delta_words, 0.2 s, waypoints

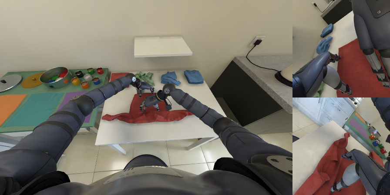R 27 609 345, 0 100 0, -100 0 -7, 96, tips 15 -12 123, 21 102 126, 4 106 126, -13 106 122, -28 104 102. L 1 618 494, 0 100 0, -91 0 -40, 96, tips 15 12 123, 21 -105 125, 4 -107 126, -12 -107 122, -28 -104 103. Base. Camera 663, 0 80 60, 100 0 0

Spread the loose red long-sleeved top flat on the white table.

R left 2 down 28 near 1 cw 1t500500500i500504498m500499500r500500500l500500500 L right 3 down 24 away 1 tipaway 0t500500501i500499500m500500500r500500500l500499500 B500500500
